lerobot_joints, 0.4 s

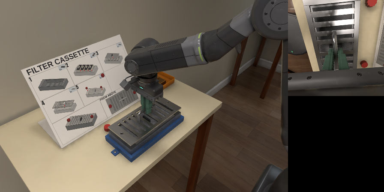R joints -17 35 78 0 66 -71, 576 86 957, 0 0 -100, 100 -4 0, 9. Torso joints 414. Base. Camera 155 560 1496, 54 -59 -60, -74 -67 0
{"j1.pos": -16.6, "j2.pos": 35.5, "j3.pos": 78.3, "j4.pos": 0.1, "j5.pos": 66.3, "j6.pos": -71.1, "grip.pos": 8, "t1.pos": 413.6, "forward.pos": 0.0, "left.pos": 0.0, "turn_left.pos": 0.0}

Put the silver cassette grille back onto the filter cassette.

{"j1.pos": -16.6, "j2.pos": 36.2, "j3.pos": 79.1, "j4.pos": 0.1, "j5.pos": 64.9, "j6.pos": -71.1, "grip.pos": 0, "t1.pos": 413.7, "forward.pos": -0.2, "left.pos": 0.2, "turn_left.pos": 0.0}
